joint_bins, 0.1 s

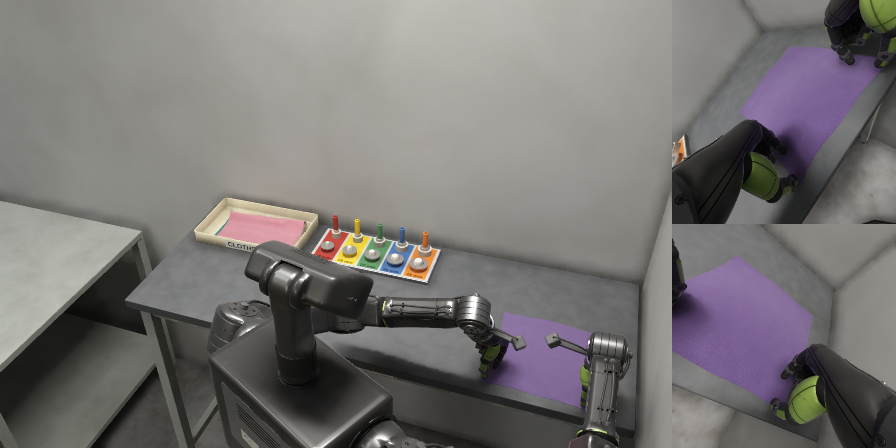R joints 62 33 -51 71 57 -75 6, 617 -228 20, -17 -6 -98, 92 34 -17, 18, tips 15 25 124, 15 72 126, 7 44 74, -10 40 66, -21 39 59. L joints 62 5 -64 82 32 -95 65, 532 -35 20, -16 -2 -99, -98 -7 17, 19, tips 15 -24 124, 14 -73 126, 7 -44 74, -10 -40 66, -21 -39 59. Torso joints 391. Base. Camera -400 -605 1172, 53 62 -57, 74 -67 -5

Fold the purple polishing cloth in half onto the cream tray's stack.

126 131 129 132 128 127 129 43 128 128 128 128 127 127 128 128 128 128 128 128 128 128 128 127 127 127 131 127 126 130 44 128 128 128 128 129 128 128 128 128 128 128 128 128 128 128 128 128 128 128
